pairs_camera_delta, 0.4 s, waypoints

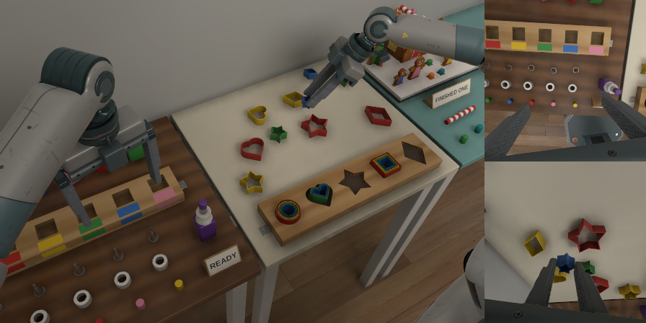R 186 -174 1148, -53 55 64, 6 78 -62, 33. L -211 60 736, -2 63 77, 76 -50 42, 128. Base. Camera 865, 2 -63 -78

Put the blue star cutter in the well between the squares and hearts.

R: position x=+59 y=+113 z=-89 rotation rx=-0.2 ry=-19.2 rz=-24.0 grip=-3 | L: position x=+0 y=+0 z=+0 rotation rx=+0.1 ry=+0.0 rz=+0.0 | base forward=+0 left=+0 turn_left=+0.0
